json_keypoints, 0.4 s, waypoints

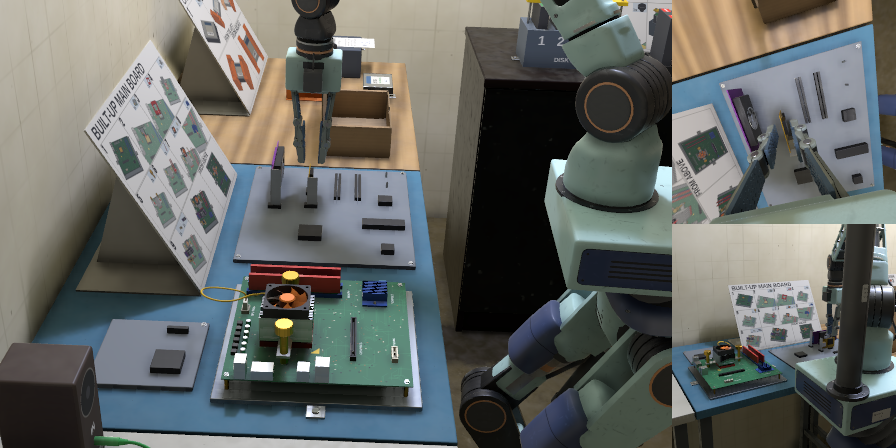R 502 -232 86, 1 0 -100, -100 -6 -1, 24. Base. Camera 344 1208 727, 7 -88 -48, -100 -9 3
{"arm": {"points": [500.7, -232.4, 206.5, 523.4, -230.8, 86.6, 479.9, -233.6, 86.3]}, "base": [0.0, 0.0, 0.000]}

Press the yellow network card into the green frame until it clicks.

{"arm": {"points": [500.3, -230.9, 197.7, 523.1, -229.6, 77.9, 479.6, -232.3, 77.5]}}
